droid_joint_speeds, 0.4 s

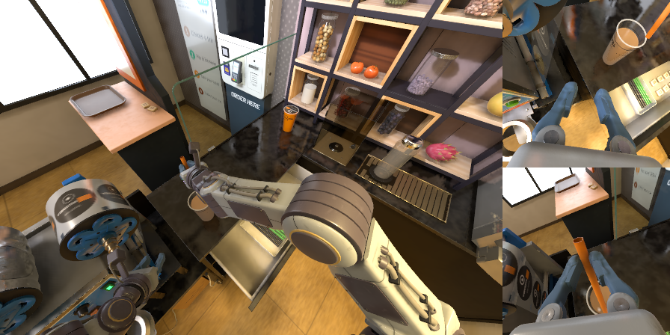R joints 136 -11 17 86 16 17 9, 612 -79 533, 92 9 -39, 8 -100 -3, 10. L joints 113 43 62 119 40 25 133, 459 123 414, 64 -30 -71, -43 -90 0, 24. Torso joints 742. Base. Camera 221 -44 957, 50 -36 -79, -59 -81 0

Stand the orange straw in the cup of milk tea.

[-0.07, -0.01, -0.05, -0.10, -0.10, 0.03, -0.10, 0.92, 0.00, 0.00, 0.00, 0.00, 0.00, 0.00, 0.00, 0.67, 0.000, 0.000, 0.000, 0.000]
